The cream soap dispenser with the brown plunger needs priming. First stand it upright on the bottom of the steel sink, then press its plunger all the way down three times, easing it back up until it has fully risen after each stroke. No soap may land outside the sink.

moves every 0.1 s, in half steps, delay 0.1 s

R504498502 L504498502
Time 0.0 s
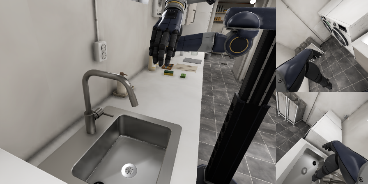C527 R524527367500600500462500407096t515488623i521606624m504606625r487607622l472604602e538528449 L620532313500600500538500593096t515512623i521394624m504394625r487393622l472396602e702496309

E497490
E488464
E478433
E471409
E469404
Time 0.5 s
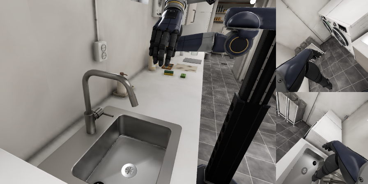C527 R524527367500600500462500407096t515488623i521606624m504606625r487607622l472604602e538528449 L620532313500600500538500593096t515512623i521394624m504394625r487393622l472396602e702496309

E475421
E484452
hold
hold
hold
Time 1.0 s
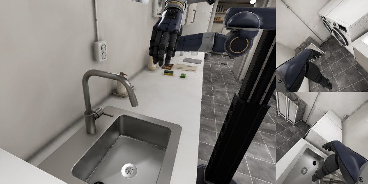C527 R524527367500600500462500407096t515488623i521606624m504606625r487607622l472604602e538528449 L620532313500600500538500593096t515512623i521394624m504394625r487393622l472396602e702496309

hold
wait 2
R500506516496508500500
R496514535492516501500
R492520553488524501500
R490524566486530502500
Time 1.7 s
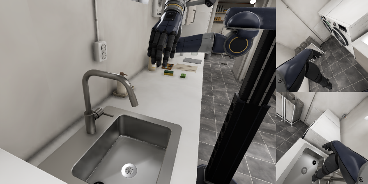C527 R523530372500600496455496411096t515488623i521606624m504606625r487607622l472604602e542534456 L620532313500600500538500593096t515512623i521394624m504394625r487393622l472396602e702496309

R488528570486534502500
R488528568486534502500e545574527
R488528566486532502500e543590503
R488530566486532502500e543592489
R488530566486534502500e544588481
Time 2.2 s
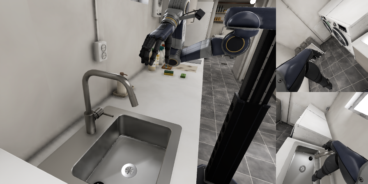C527 R519538390495598482429484431096t515488623i521606624m504606625r487607622l472604602e555556462 L620532313500600500538500593096t515512623i521394624m504394625r487393622l472396602e702496309

R488528568488534501500e543580473
R490528570488532501500e544574467
R490528568486532502500e544568461
R488528568486534502500e541562457
R488530566488534501500e539554453
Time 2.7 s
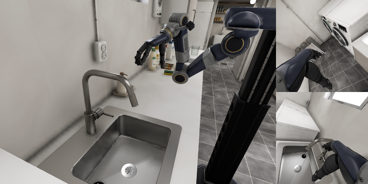C527 R514546409486595471412475460096t515488623i521606624m504606625r487607622l472604602e568577452 L620532313500600500538500593096t515512623i521394624m504394625r487393622l472396602e702496309

R490530566488532501500e537546451
R490528566486532502500e535540452
R488528566486532502500e531534452
R488530566488532501500e527528455
R490530568486534502500e525524457
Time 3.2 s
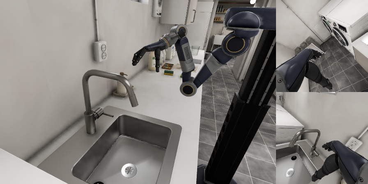C527 R510555427475590465405471494096t515488623i521606624m504606625r487607622l472604602e577587439 L620532313500600500538500593096t515512623i521394624m504394625r487393622l472396602e702496309

R490528568486534502500e521520457
R488528566486534502500e517514460
R488530566486534502500e516512466
R490530566486534502500e519512476
R490528566486534502500
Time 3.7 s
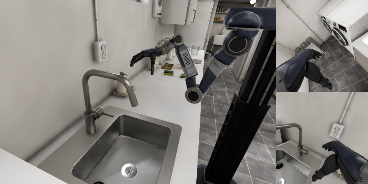C527 R505563445462585463409471529096t515488623i521606624m504606625r487607622l472604602e583592429 L620532313500600500538500593096t515512623i521394624m504394625r487393622l472396602e702496309

R490528566486532502500
R490530566488532501500
R490530566486534502500
R487528564486534504500
R487528564486534504500
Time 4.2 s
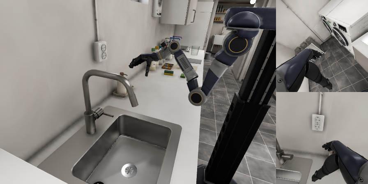C527 R501572463449579466423477559096t515488623i521606624m504606625r487607622l472604602e586593427 L620532313500600500538500593096t515512623i521394624m504394625r487393622l472396602e702496309

R489528564486534502500
R489530564486534502500
R487528564486534502500
R487528564486534502500
R489528564486534502500
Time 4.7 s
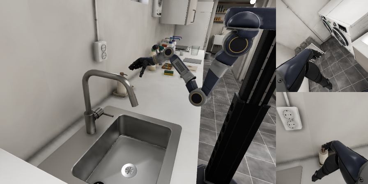C527 R497580481438574473447486583096t515488623i521606624m504606625r487607622l472604602e585592427 L620532313500600500538500593096t515512623i521394624m504394625r487393622l472396602e702496309

R489530564486534502500
R489528564486532502500
R490524555488528501500
R491520547490526501500
R494514535494520501500
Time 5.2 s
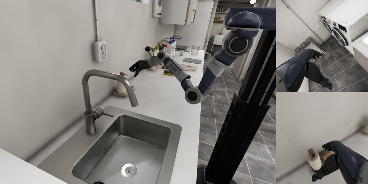C527 R492588498431570483474497596096t515488623i521606624m504606625r487607622l472604602e579590428 L620532313500600500538500593096t515512623i521394624m504394625r487393622l472396602e702496309

R497508525496514500500
R501504512
hold
hold
R502498502
